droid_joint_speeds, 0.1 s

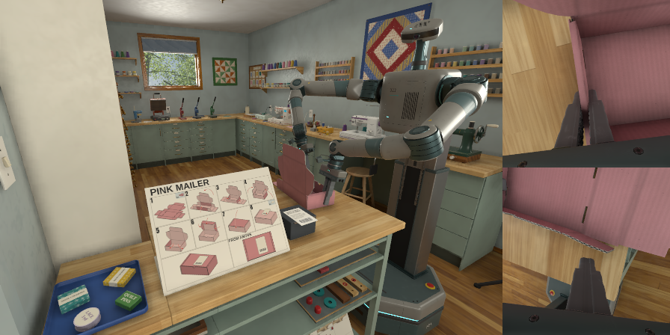R joints 101 58 -144 118 -89 25 47, 458 -275 62, 3 43 -90, 4 -90 -43, 0. L joints 69 15 -100 99 -125 77 86, 565 -9 25, 21 -2 -98, -7 -100 0, 8. Torso joints 817. Base. Camera 1344 823 544, -41 -86 -30, -90 44 -1

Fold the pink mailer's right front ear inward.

[-0.06, 0.07, 0.13, 0.00, 0.01, 0.12, 0.05, 1.00, 0.02, 0.01, 0.01, 0.02, 0.02, 0.02, 0.00, 1.00, -0.015, 0.000, 0.000, 0.00]
